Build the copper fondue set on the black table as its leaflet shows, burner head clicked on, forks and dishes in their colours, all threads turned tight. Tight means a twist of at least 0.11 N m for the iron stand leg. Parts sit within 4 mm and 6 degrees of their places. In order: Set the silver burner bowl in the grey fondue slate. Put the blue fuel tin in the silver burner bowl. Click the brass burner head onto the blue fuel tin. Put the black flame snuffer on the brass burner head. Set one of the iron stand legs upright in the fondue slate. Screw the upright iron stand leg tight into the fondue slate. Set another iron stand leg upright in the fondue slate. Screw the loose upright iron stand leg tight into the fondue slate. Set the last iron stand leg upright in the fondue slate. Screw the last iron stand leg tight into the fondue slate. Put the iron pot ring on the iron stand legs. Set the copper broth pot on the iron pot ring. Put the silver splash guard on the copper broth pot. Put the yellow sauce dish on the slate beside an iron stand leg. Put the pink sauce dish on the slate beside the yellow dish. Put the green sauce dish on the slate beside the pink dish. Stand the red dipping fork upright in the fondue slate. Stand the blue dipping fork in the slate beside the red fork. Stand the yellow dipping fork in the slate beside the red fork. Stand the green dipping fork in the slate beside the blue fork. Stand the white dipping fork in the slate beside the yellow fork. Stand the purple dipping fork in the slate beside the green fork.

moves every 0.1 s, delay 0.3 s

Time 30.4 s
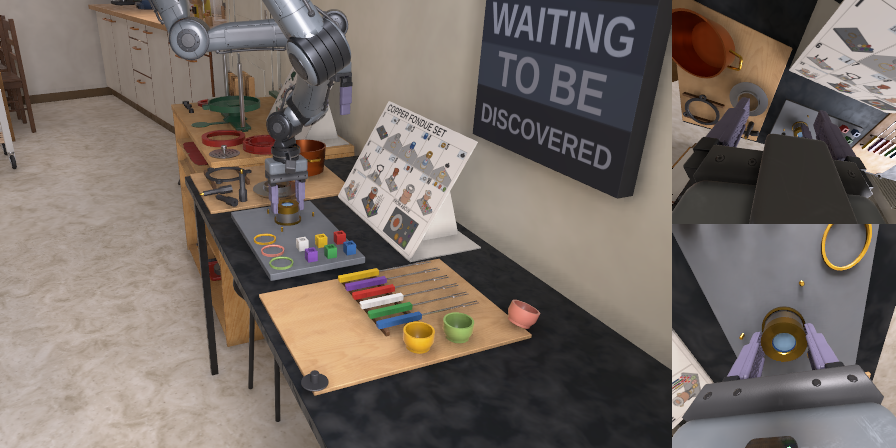C524 R473648597500600500407500462056e494541532 L501596648500600500556500417094e411549642

hold
hold
R500498500
R500486499
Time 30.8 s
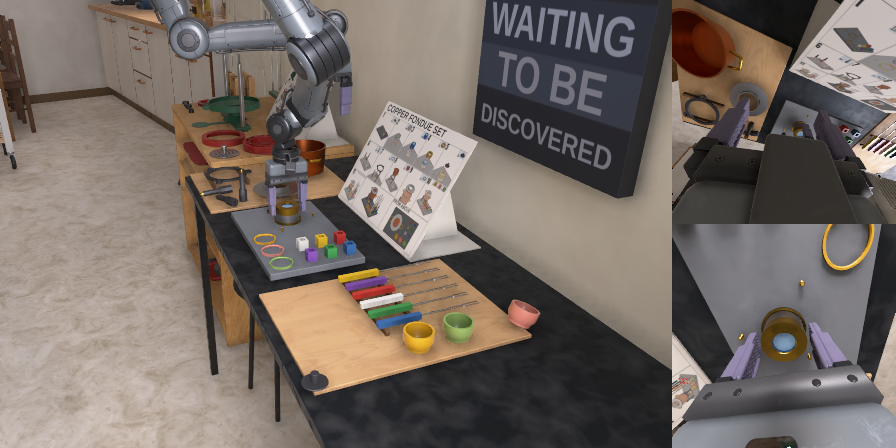C524 R472648597500600500407500462070e494541531 L501596648500600500556500417094e411549642

R501474495500500500460
R504478473
R507488450e513480456
R508496436e513474449
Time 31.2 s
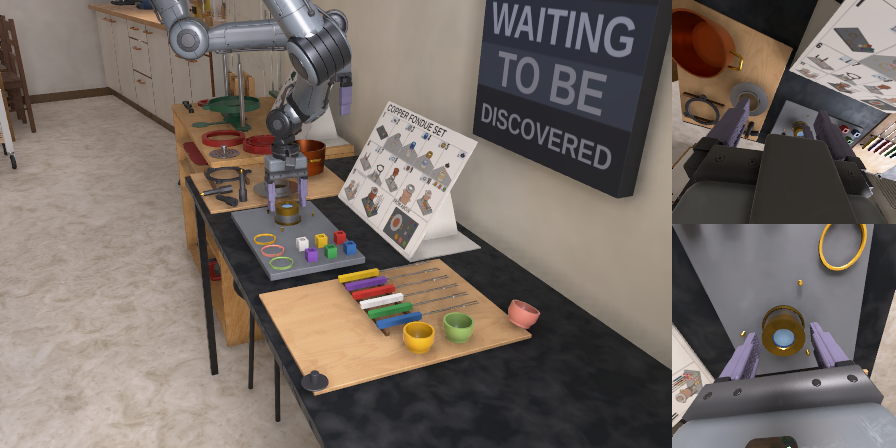C524 R473642596500600500407500462070e496540529 L501596648500600500556500417094e411549642

R510499436
R509500436
R509499436
R509499435
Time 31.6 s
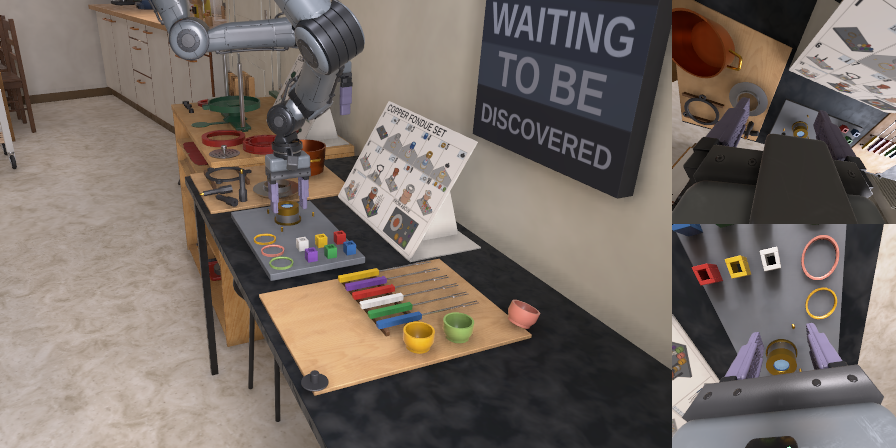C524 R476638571500600500407500462046e500530508 L501596648500600500556500417094e411549642

R509500435
R509500436
R509500436
R510500436
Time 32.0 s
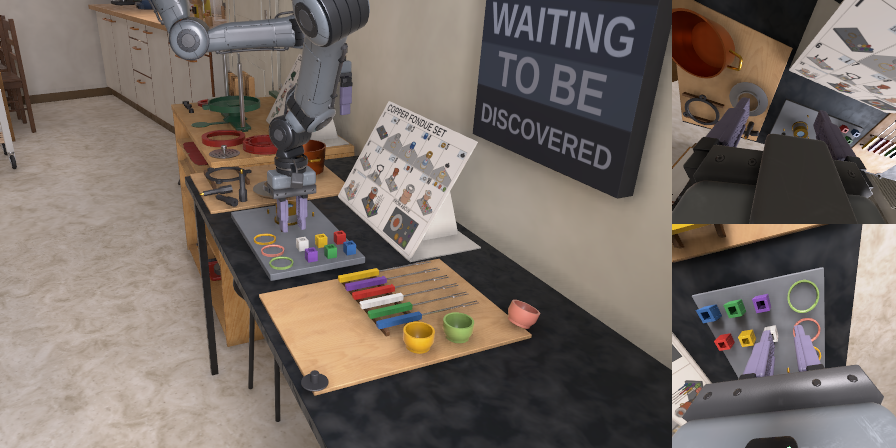C524 R480638542500600500407500462030e500515489 L501596648500600500556500417094e411549642

R510500435
R509499436
R509499436
R509500436
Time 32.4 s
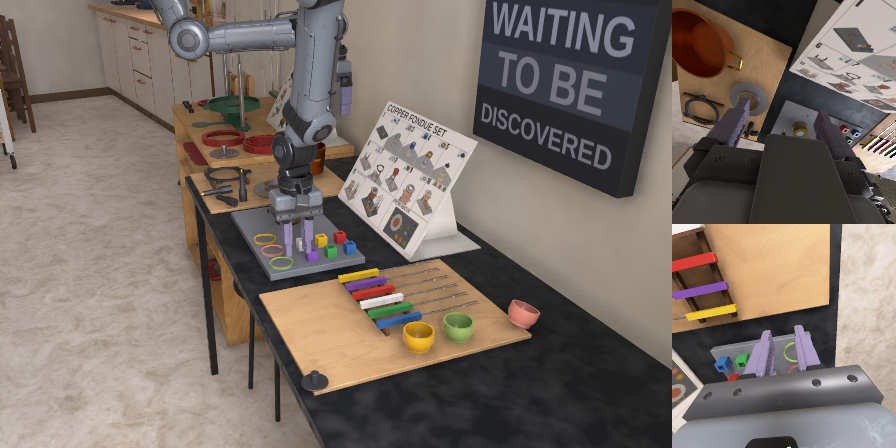C524 R484638514500600500408500462030e497502477 L501596648500600500556500417094e411549642

R509500436
R509499436
R509499435
R510500436
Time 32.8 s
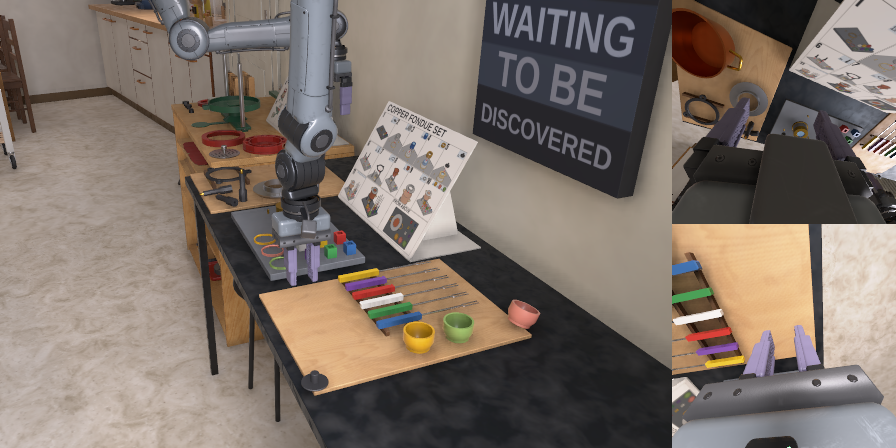C524 R489638485500600500408500462030e495493472 L501596648500600500556500417094e411549642

R509500437
R508502441e496513502
R507506448
R506515470
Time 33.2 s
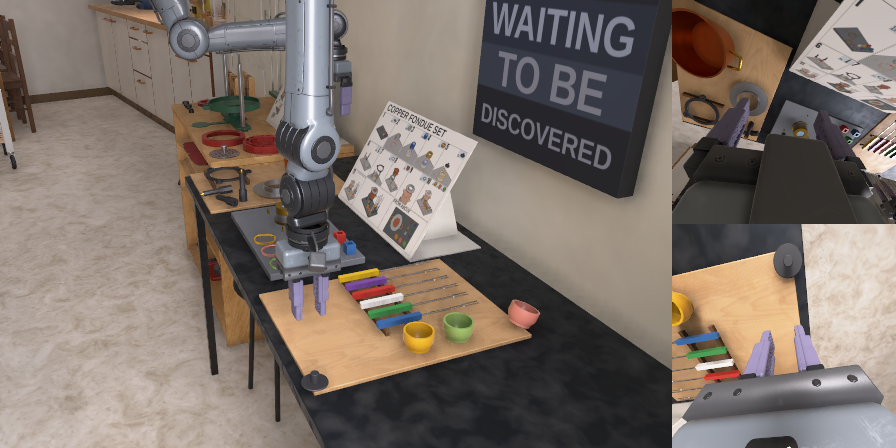C524 R493638457500600500408500462030e493493471 L501596648500600500556500417094e411549642

R501522488
R500516499
R500505500
hold
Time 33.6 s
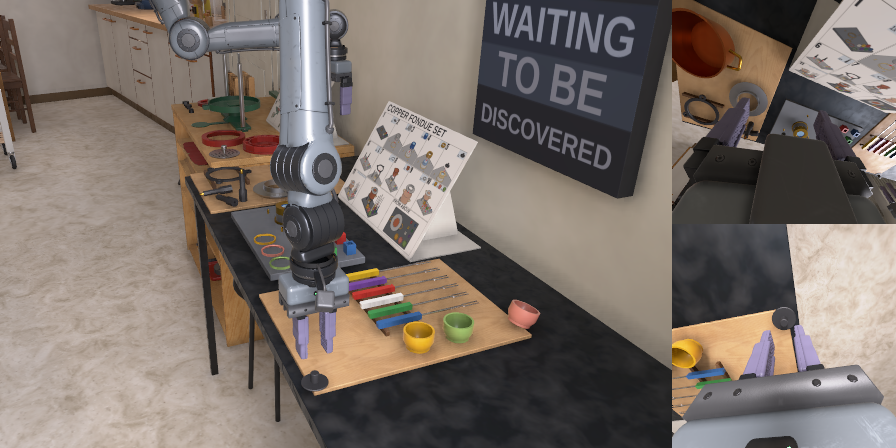C524 R495644442500600500408500462030e490504473 L501596648500600500556500417094e411549642

hold
hold
hold
hold
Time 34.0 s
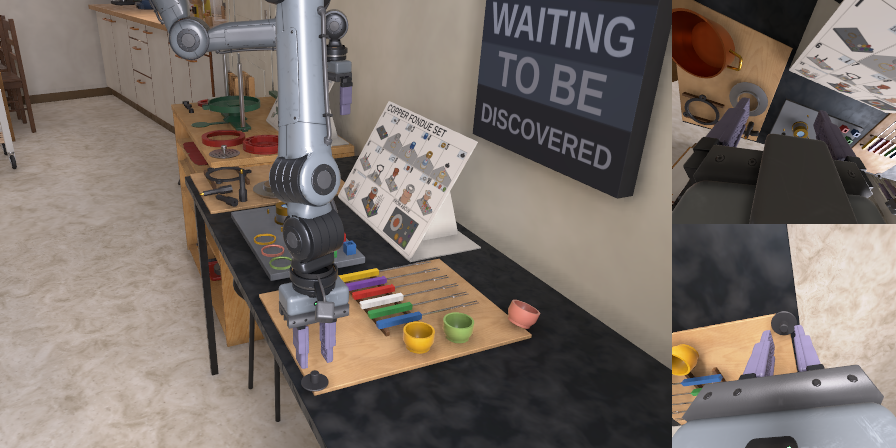C524 R495645442500600500407500462030e489506473 L501596648500600500556500417094e411549642

R500510500
R500520499
R499523501
R499518500500500500477
R500509500
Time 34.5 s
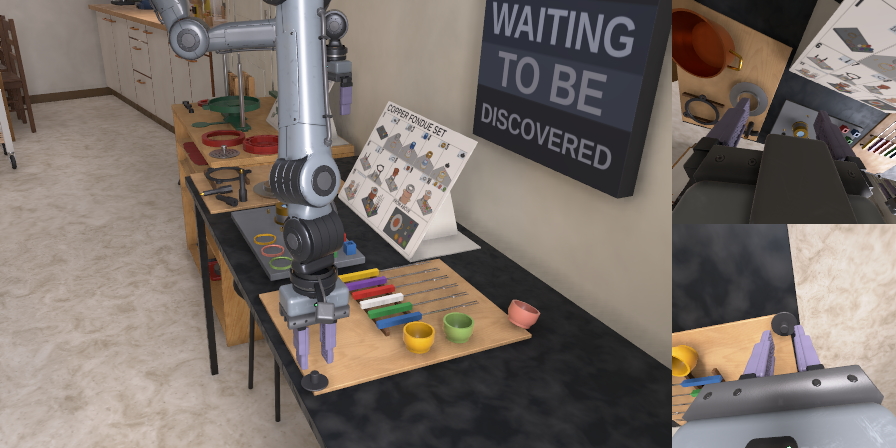C524 R495648441500600500407500462030e487511475 L501596648500600500556500417094e411549642

hold
R501500499
hold
hold
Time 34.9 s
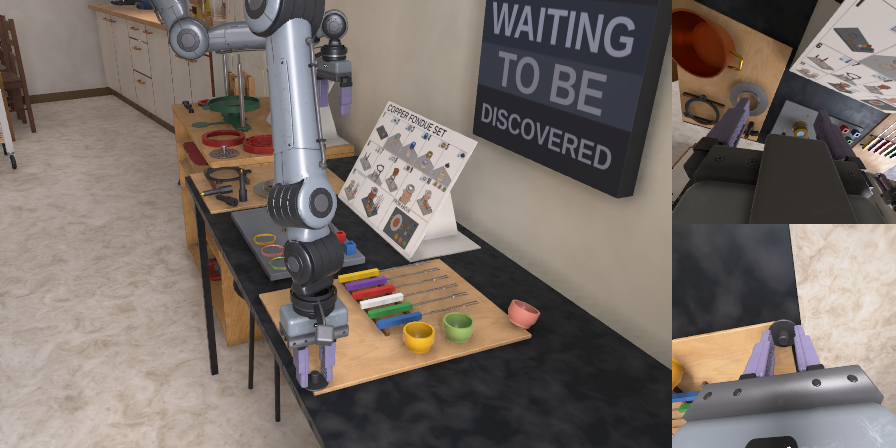C524 R495654442500600500407500462019e484517478 L501596648500600500556500417094e411549642

R500498500
R500486501
R499473505
R498474525
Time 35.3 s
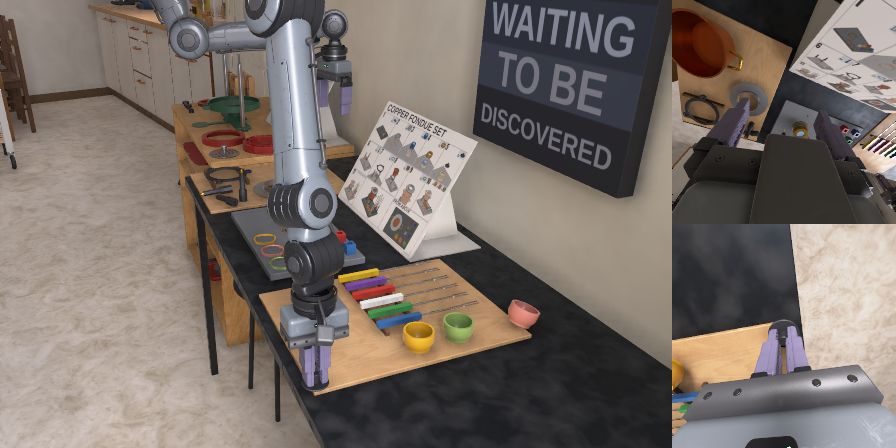C524 R495654442500600500407500462013e484517478 L501596648500600500556500417094e411549642

R493484549
R490492564
R490494565
R491495564
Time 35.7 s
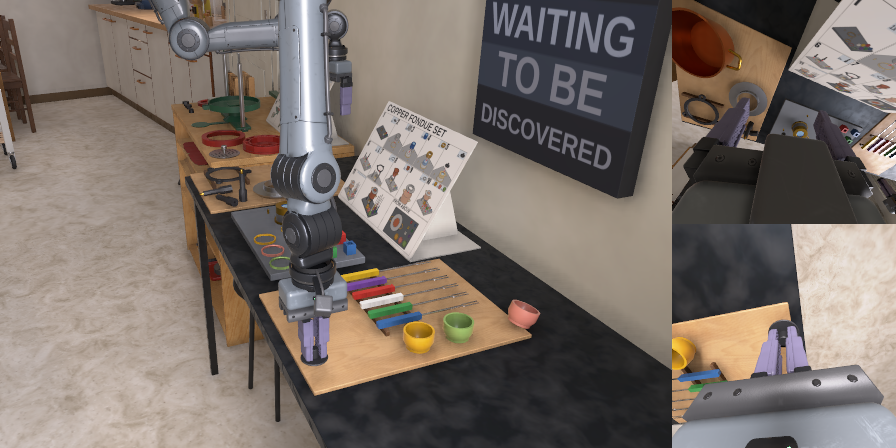C524 R493644453500600500407500462013e492501473 L501596648500600500556500417094e411549642

R491495564
R490495565
R490495564e508506508
R490495564
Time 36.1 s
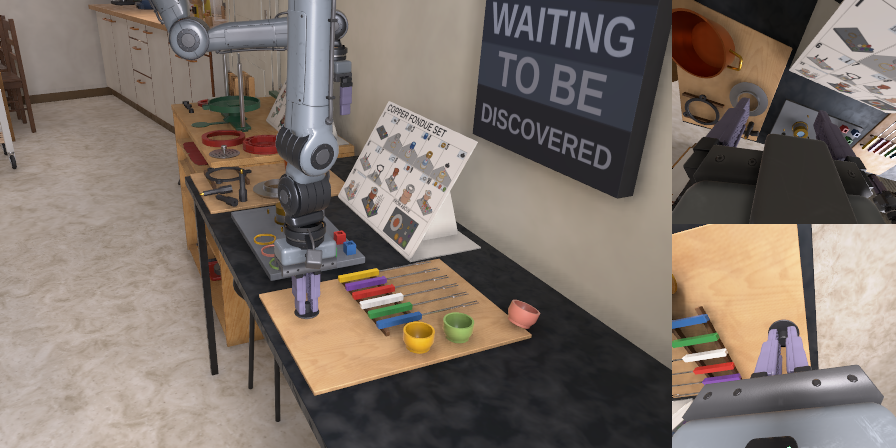C524 R489642481500600500408500462013e495496473 L501596648500600500556500417094e411549642

R491495565
R490495564
R491495564
R491495564
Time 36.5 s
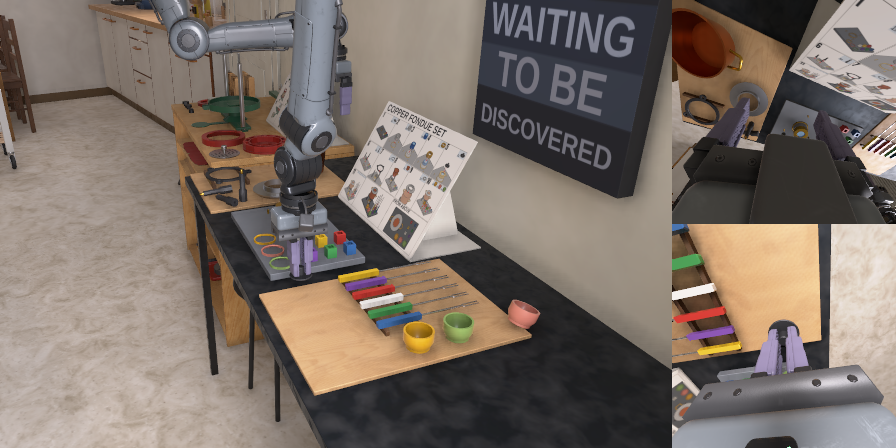C524 R485639510500600500408500462013e498501477 L501596648500600500556500417094e411549642

R491495565
R490495565e508530532
R491495564
R491495564
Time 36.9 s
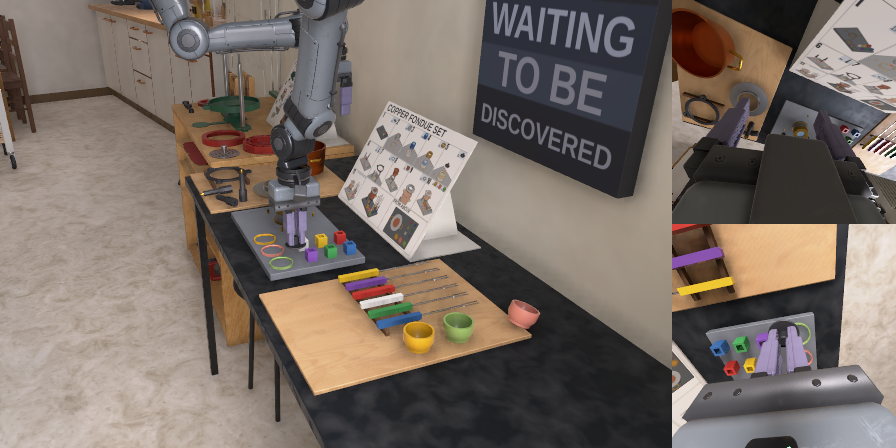C524 R481637538500600500407500462013e500512486 L501596648500600500556500417094e411549642

R491495564
R490494564
R491494564
R491497560e495524554
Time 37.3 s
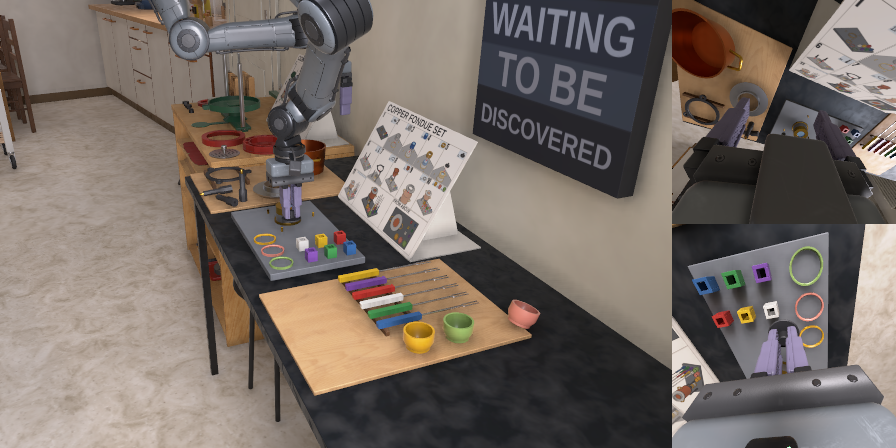C524 R477635567500600500407500462013e502526504 L501596648500600500556500417094e411549642

R492502553
R496513533
R498521512
R500515500
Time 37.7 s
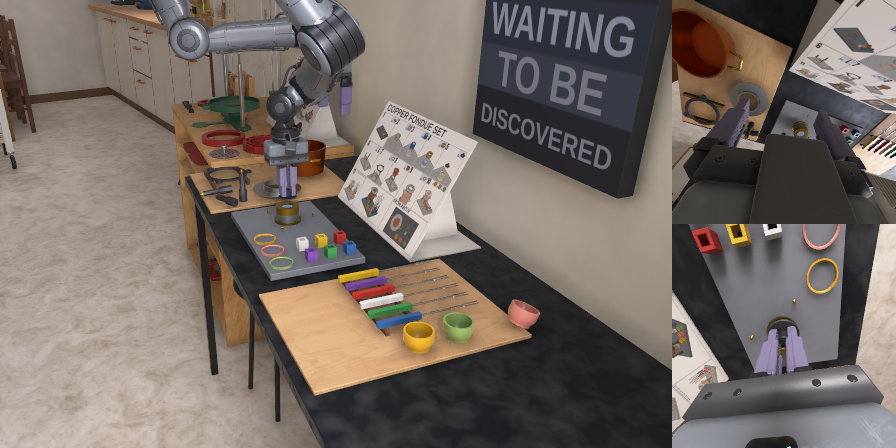C524 R473633593500600500407500462013e500537526 L501596648500600500556500417094e411549642

hold
hold
hold
hold
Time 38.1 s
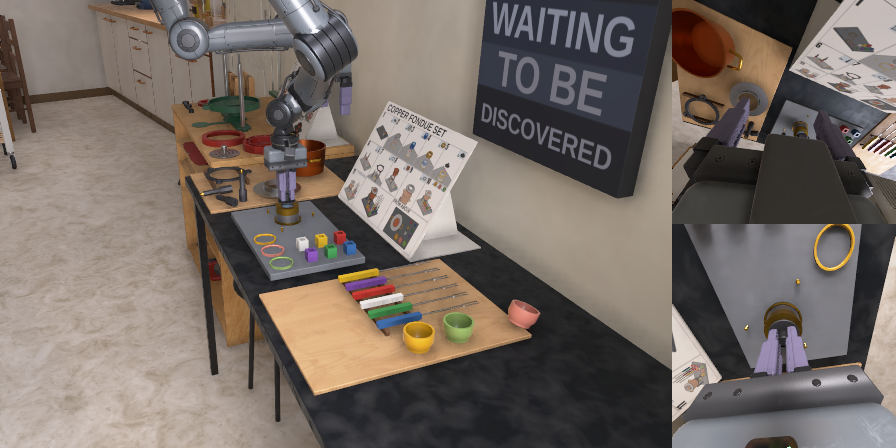C524 R472639597500600500407500462013e498539530 L501596648500600500556500417094e411549642

R500503502
R500507503501500500500
R499509502
R500509500
hold
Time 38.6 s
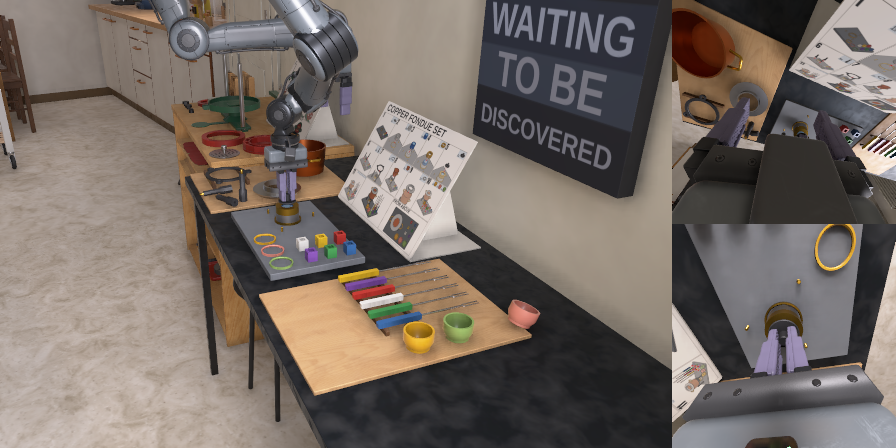C524 R472640597500600500407500462013e497539531 L501596648500600500556500417094e411549642

hold
R500504500
hold
hold
R500504500500500499513
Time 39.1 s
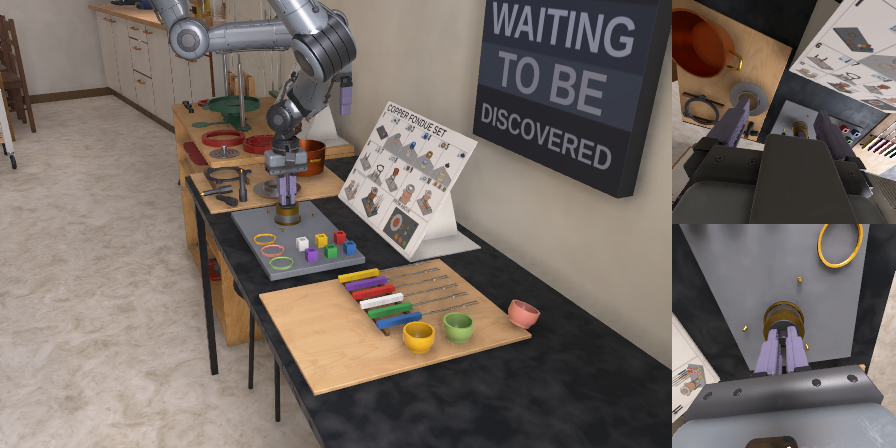C524 R472642597500600501408500462013e497539531 L501596648500600500556500417094e411549642

hold
hold
hold
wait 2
R499494500
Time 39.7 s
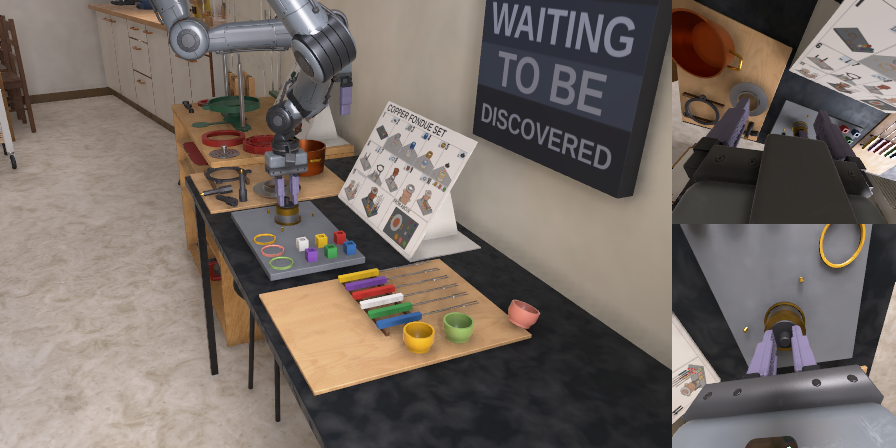C524 R473643597501600501407501462026e497540531 L501596648500600500556500417094e411549642

R499481500
R500464500
R501451500e510492496
R500449500e511491502
R501456501e514489508
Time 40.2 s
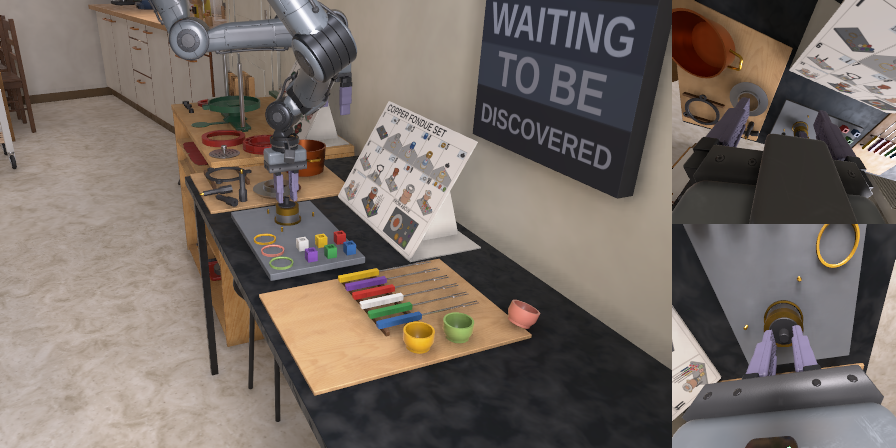C524 R472637597500600501408501462026e498538529 L501596648500600500556500417094e411549642

R501470500e514489510
R501487500e509494507
hold
hold
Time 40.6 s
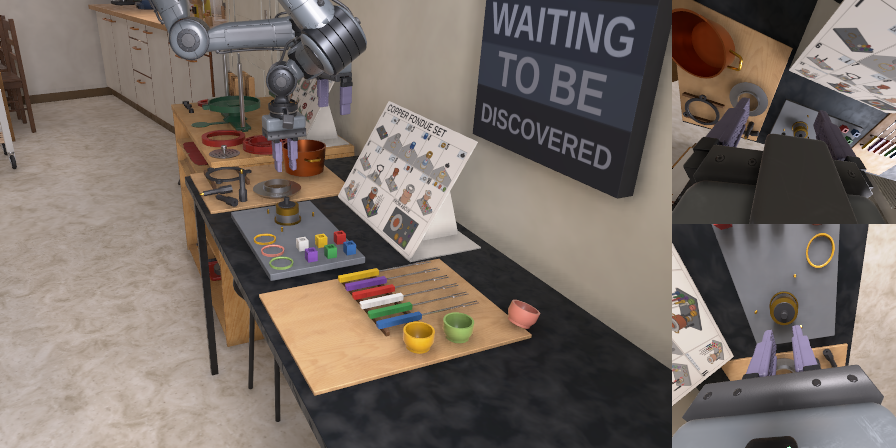C524 R472617598501600502408501462026e504534531 L501596648500600500556500417094e411549642

hold
hold
hold
hold
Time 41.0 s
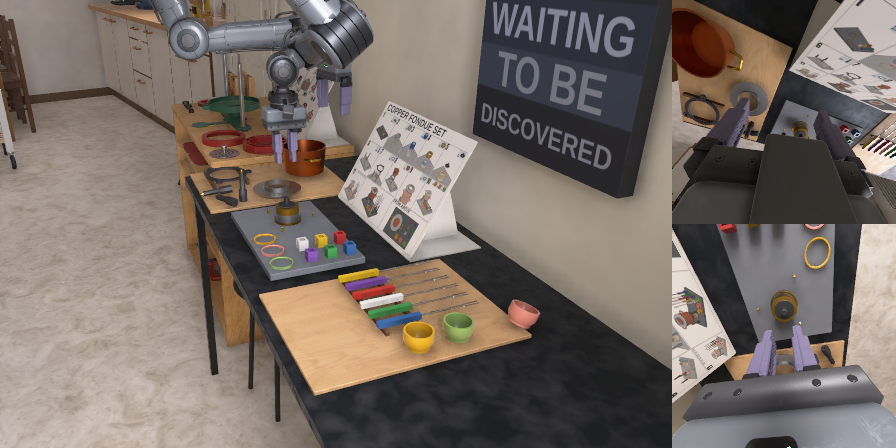C524 R472615597501600501408501462026e505534532 L501596648500600500556500417094e411549642

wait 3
Le500500505
L494500502
L482499506500498500500
L467498510500496500500
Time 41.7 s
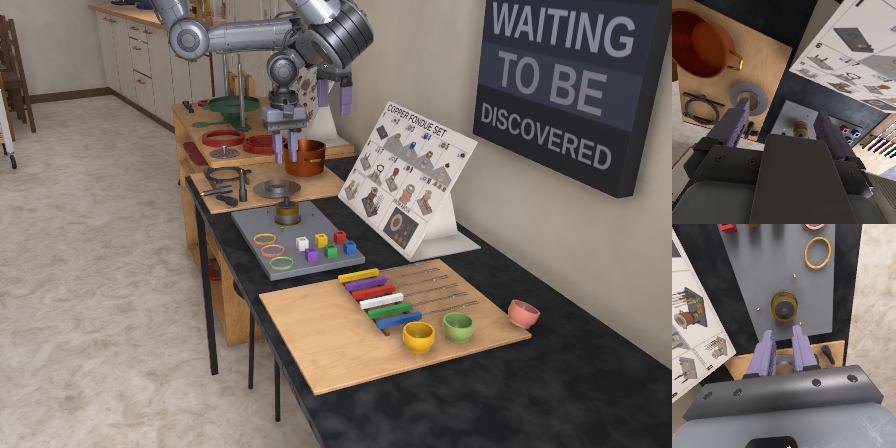C524 R472615597501600501408501462026e505534532 L501596648500600500556500417094e411549643

R499500500 L454497514500494500500
L445497517500492500500
L442497519500492500500
L441497519500492501500
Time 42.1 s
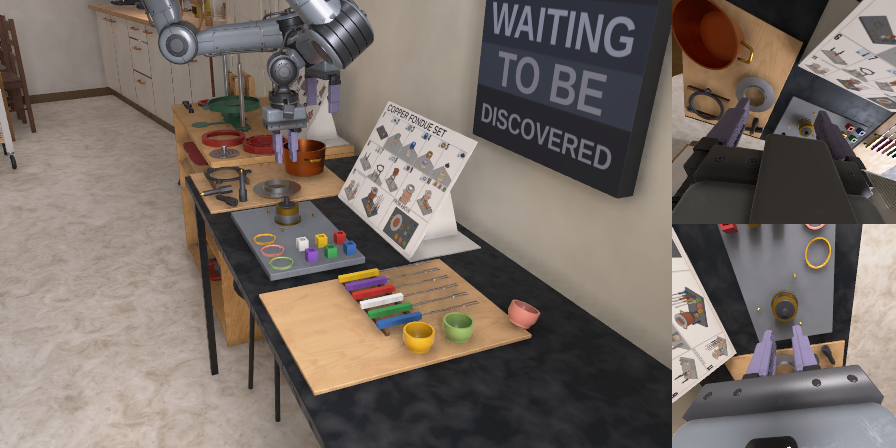C524 R472615597501600501408501462026e505534532 L488595652500600500561500421094e398554645

L441496518500491501500
L441496518500491501500
L441497519500492501500
L441497519500492500500
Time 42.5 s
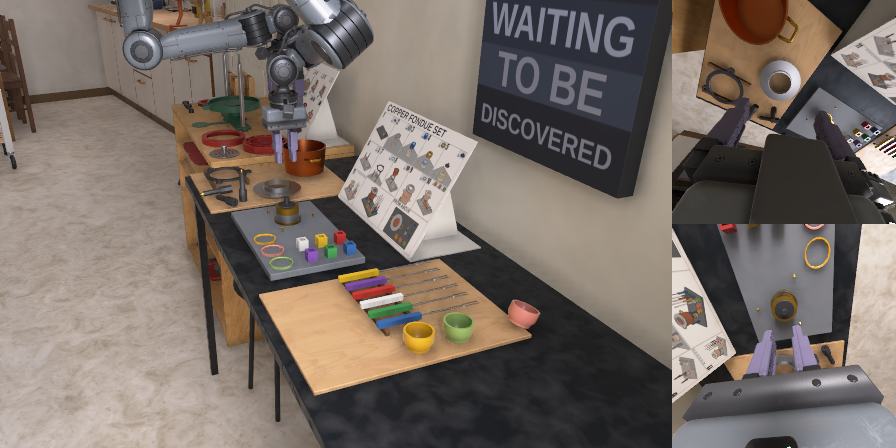C524 R472615597501600501408501462026e505534532 L462593660501600500570499429094e374556645

L441496518501491500500
L441496518501492501500
L442497519500492501500
L442497519500491500500
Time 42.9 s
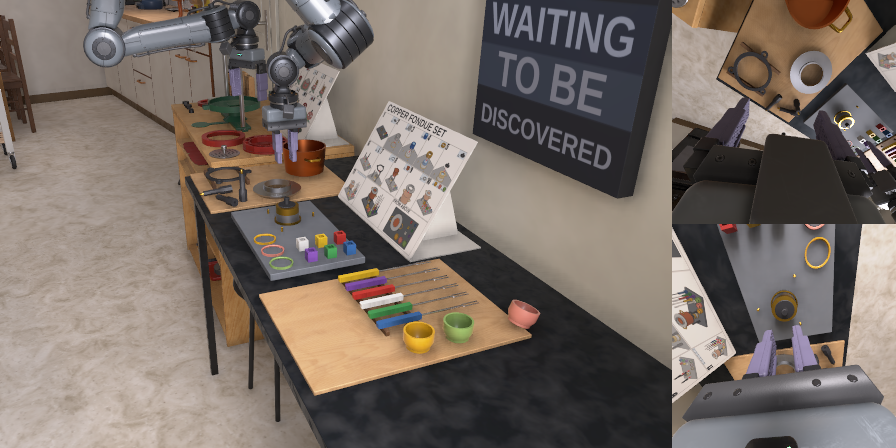C524 R472615597501600501408501462026e505534532 L436591668501600500579499439094e352552639

L441497518500491500500e480482460
L443499518501492501500e492485460
L448502517501493501500e505490461
L461509512500494501500e511495471
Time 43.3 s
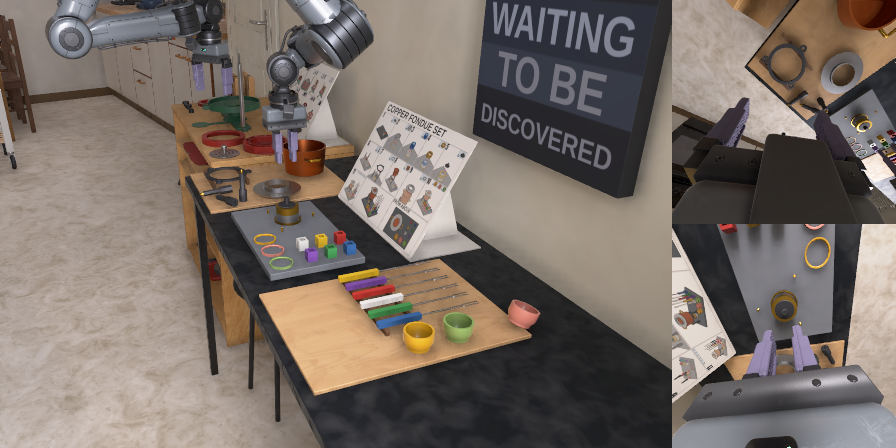C524 R472615597500600501408501462026e505533532 L410590676501600499586499449094e339544622

L480518506e511499485
L494520503e508501494
L499512501e503501498
Le499500500
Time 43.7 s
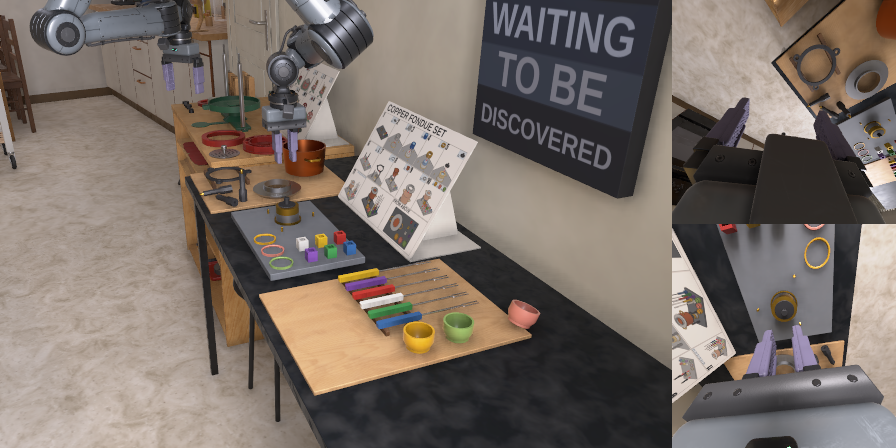C524 R472615597501600501408501462026e505533532 L393593682501600500590499456094e344542608

hold
hold
hold
B499502501
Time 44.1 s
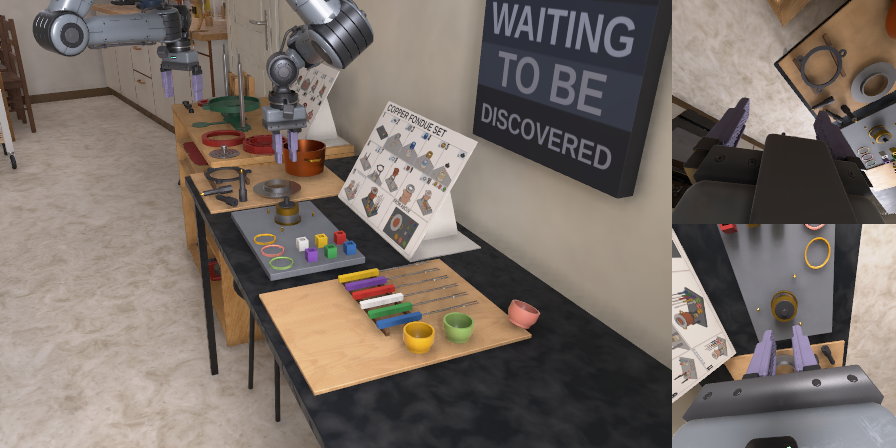C524 R472615597501600501408501462026e505534532 L392596682500600500590500456094e345542608

B499507504
B499515508
B499524513
B498532518
R499500501 L499499501 B497539522
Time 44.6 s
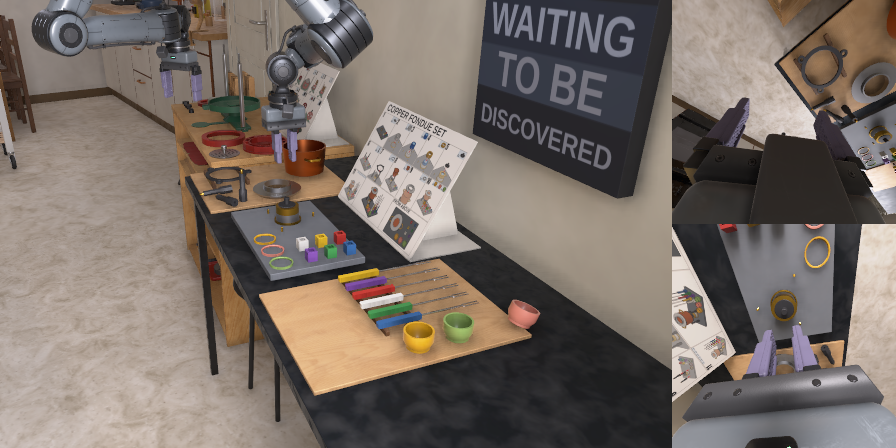C524 R471615599501600501408501461026e503533536 L391596683500600500590500457094e342542610

B497546526
B497552529
B496557532
B495561534
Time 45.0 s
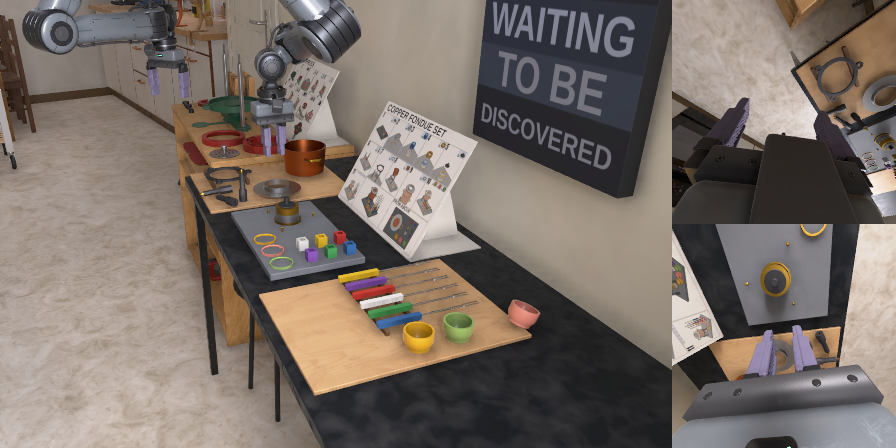C524 R461615615501600501410501456026e496533555 L375596694500600500593500462094e330542619

B494565537
B494567538
B494568538
B495568538
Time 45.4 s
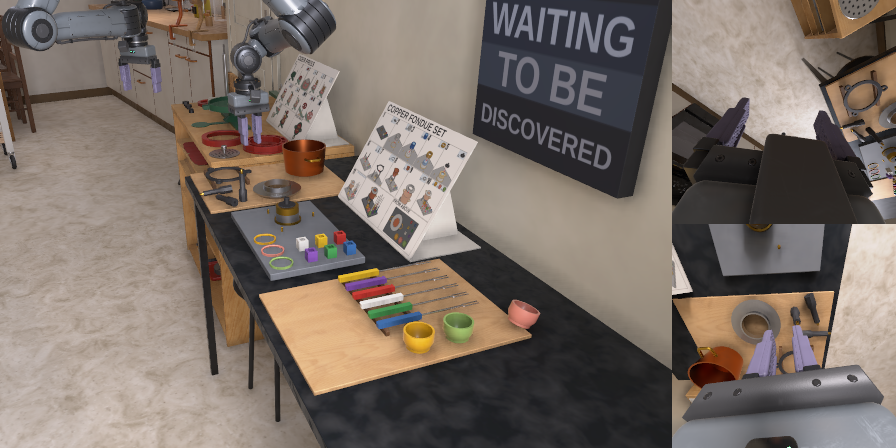C524 R441615641500600501415501447026e481533586 L348596711500600500596500472094e310542632

B495568538
B494566538
B494563536
B495559533
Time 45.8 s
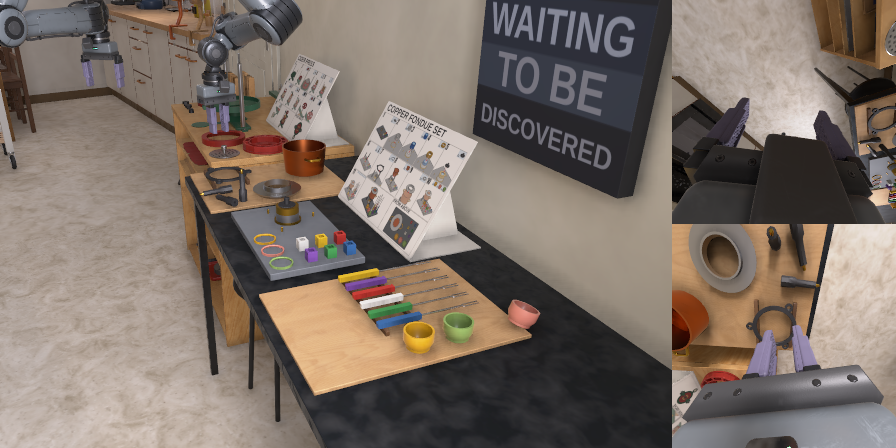C524 R414615668500600501422501437026e460533618 L313596726500600500599500484094e285542643

B496554530
B497548528
B497542524
B498536520
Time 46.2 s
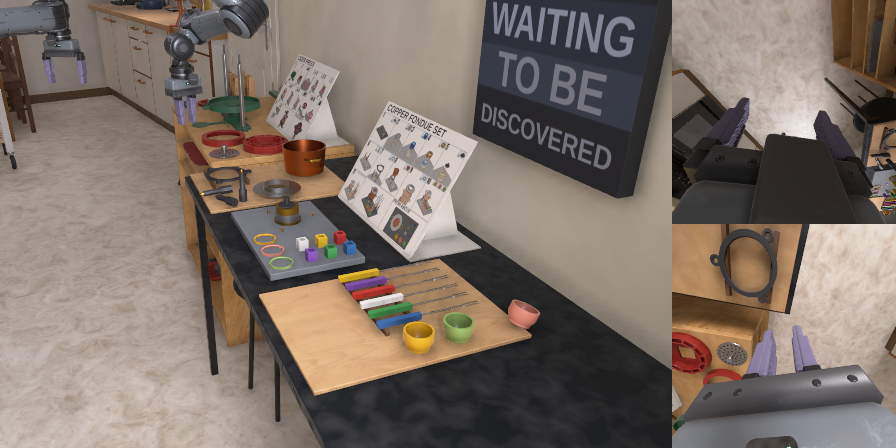C524 R386615690500600501429501429026e439533644 L280596737500600500600500494094e262542651

B498528516
B499520511
B499512506
hold
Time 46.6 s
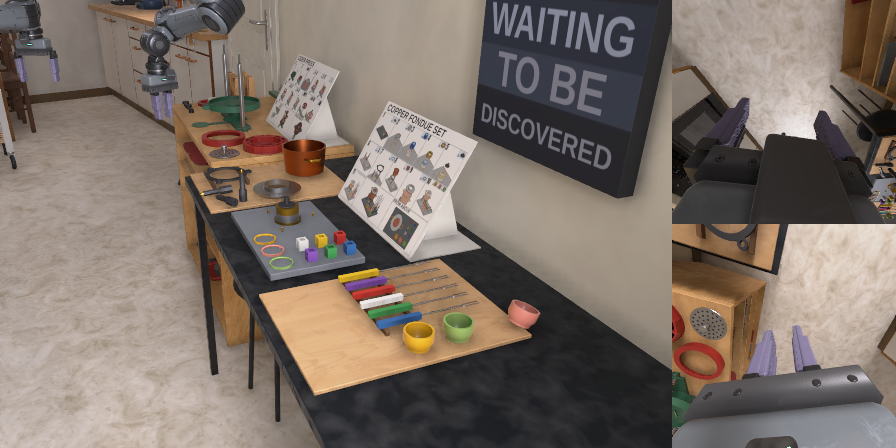C524 R368615702500600501435501424026e425533659 L258596742500600500600500501094e248542654

hold
hold
hold
hold
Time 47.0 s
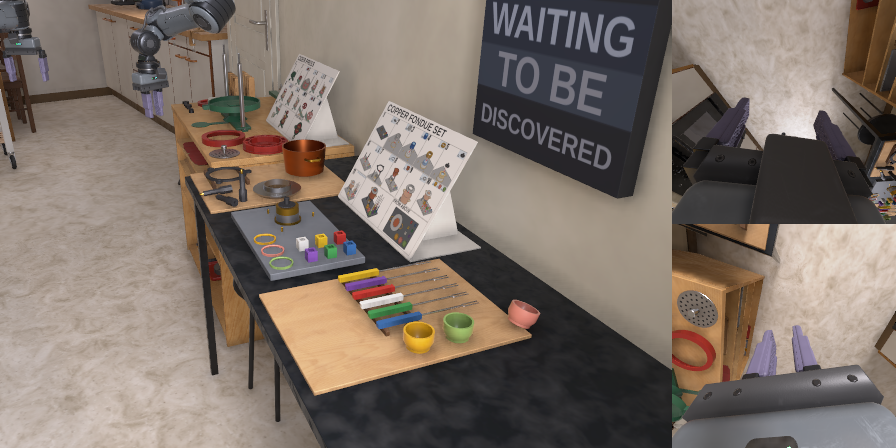C524 R363615705500600501436501423026e422533662 L253596742500600500600500503094e246542655

hold
R510501491500497500506e513489496
R522502480500493500500e524481485
R535502469500487500500e531477468
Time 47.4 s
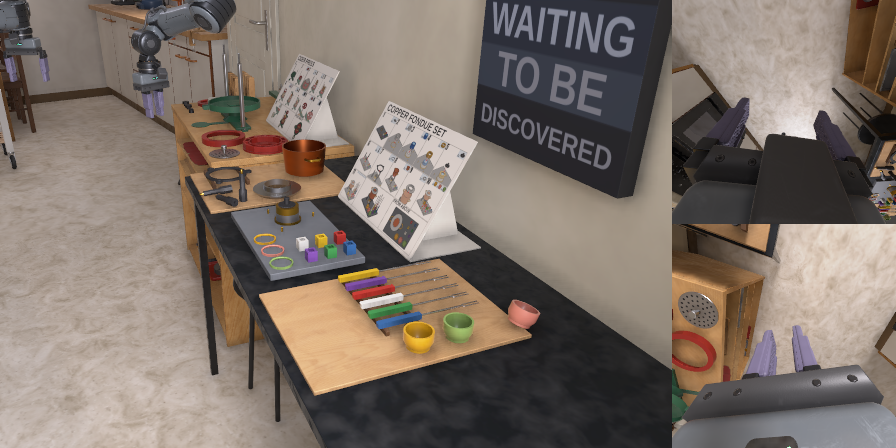C524 R364615704500600501436501423026e422533662 L254596742500600500600500503094e245542655

R542503461500483500500e531475451
R545503457500481500500
R546503457500480500500
R547504458500480500500
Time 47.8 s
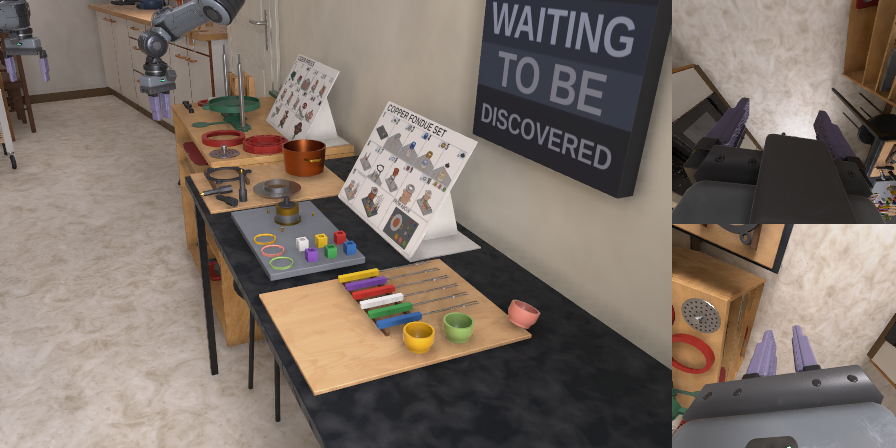C524 R375616695500600501448501415032e435524648 L254596742500600500600500503094e246542655

R546504458500480500500
R545503457500480501500
R546503457500480500500
R547504458500480500500
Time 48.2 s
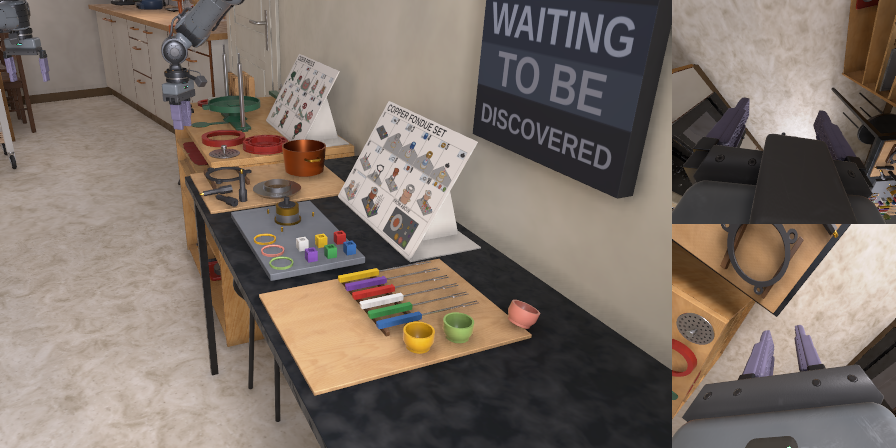C524 R395618676500600501475501403032e444507627 L254596742500600500600500503094e246542655

R546504458500480500500
R546503458500480500500
R545504458500481500500
R542506462500482500500
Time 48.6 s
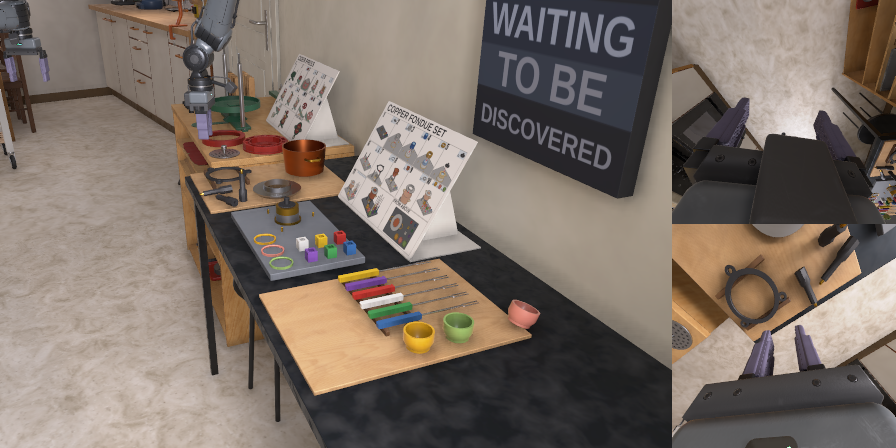C524 R416619657500600500505500400032e446491612 L254596742500600500600500503094e246542655

R536510467500484500500
R521517480500491500500
R507522492500497500500
R500515500
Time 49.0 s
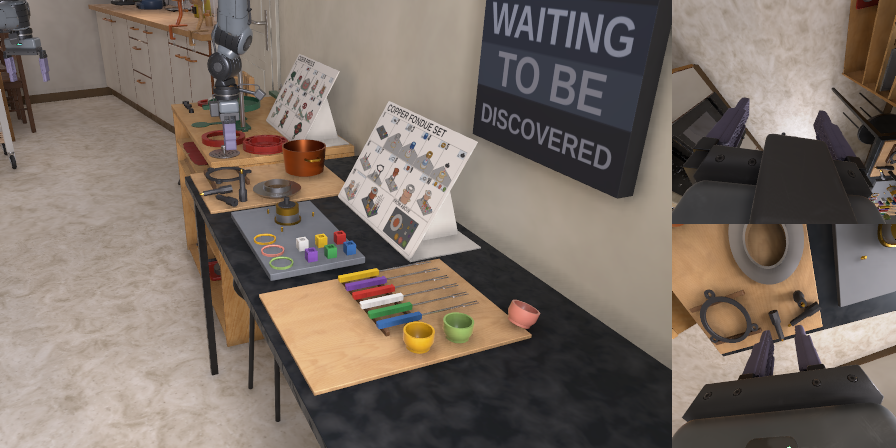C524 R435621639500600500533500406032e445484606 L254596742500600500600500503094e246542655

R500505501
hold
hold
hold
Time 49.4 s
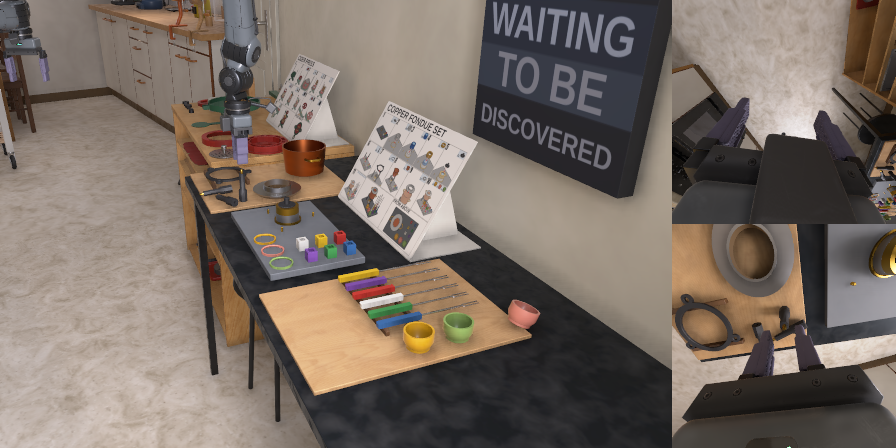C524 R439628636499600500538501408032e445488608 L253596742500600500600500503094e245542655

hold
hold
R501500500
hold
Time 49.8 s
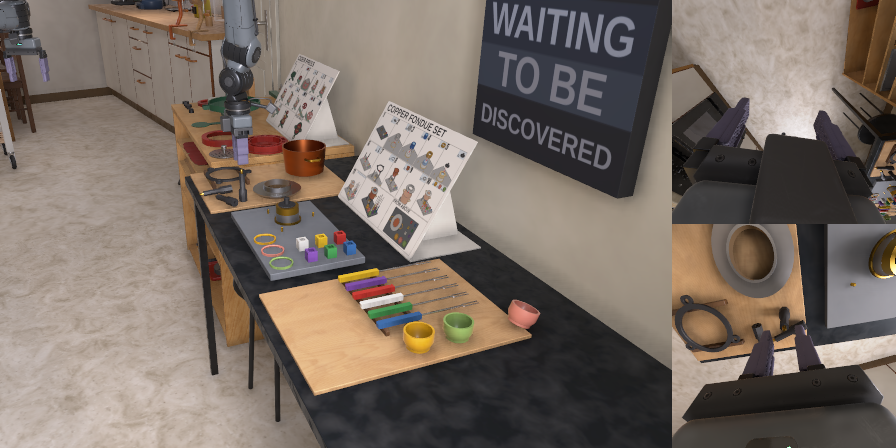C524 R439628636500600500538500407032e445488608 L254596742500600500600500503094e245542655

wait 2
R499513500
R499525500
R499527500
R500522500500500499500
R500520499e498517510
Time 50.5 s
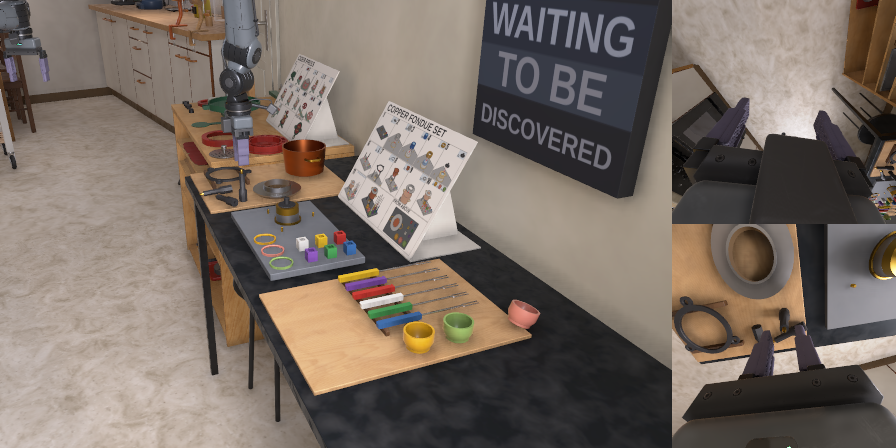C524 R439632635500600500538500407032e444493610 L254596742500600500600500503094e245542655

R500518499500500500477
R501511501
hold
hold
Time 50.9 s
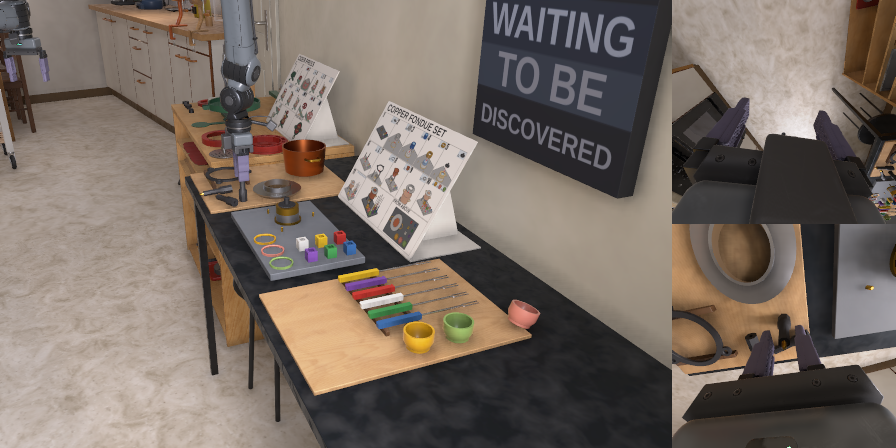C524 R439642635500600500538500408032e443501614 L254596742500600500600500503094e245542655

hold
hold
R500497500500499500500
R500486500500496500500
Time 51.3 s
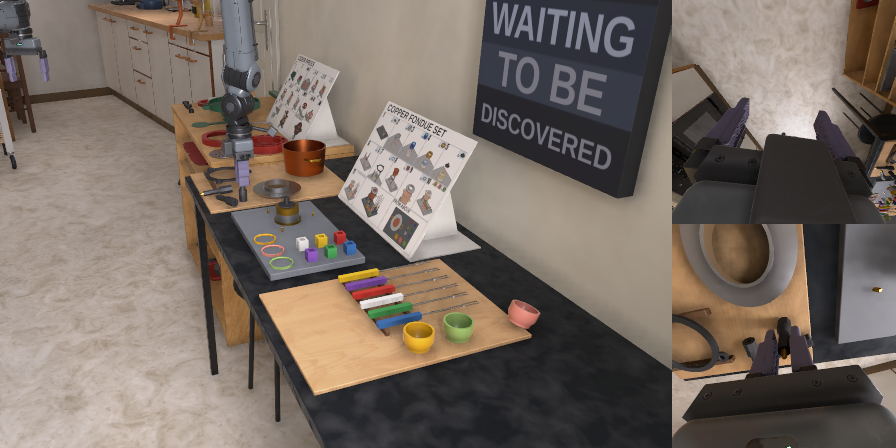C524 R439644635500600500538500407016e443502614 L254596742500600500600500503094e245542655

R503475498500491499500
R516475489500482500500
R528482481500472500500
R536489477500468500500
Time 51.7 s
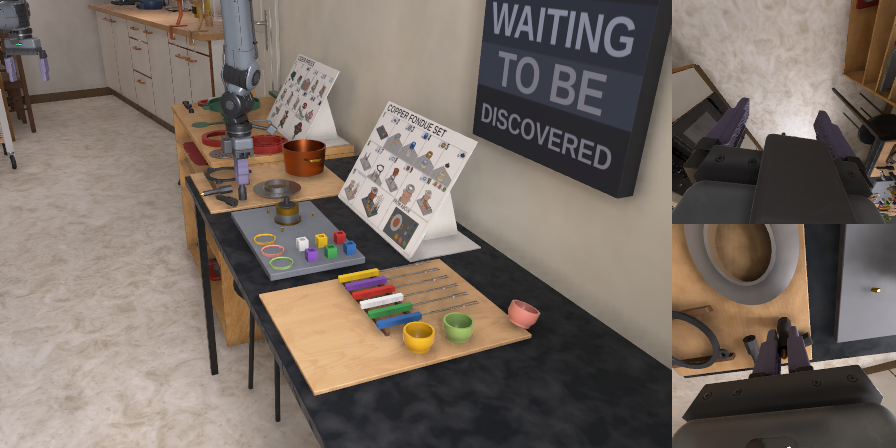C524 R439640636500600500542500409016e444496612 L253596742500600500600500503094e245542655

R538493475500467500500
R538494474500467500500
R538494474500467500500
R539494475500467500500
